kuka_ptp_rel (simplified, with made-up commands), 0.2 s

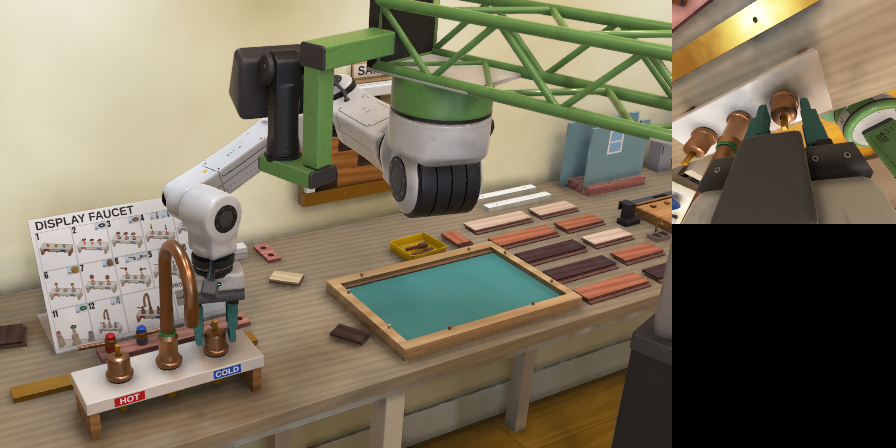R joints 30 91 -110 119 -98 72 -57, 643 154 901, 0 0 -100, -55 -84 0, 44. Torso joints 435. Base. Camera -320 948 1670, 60 -68 -41, -74 -67 3

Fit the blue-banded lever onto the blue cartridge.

PTP_REL {A1 0.42, A2 1.67, A3 1.91, A4 0.90, A5 2.24, A6 0.92, A7 -0.16}
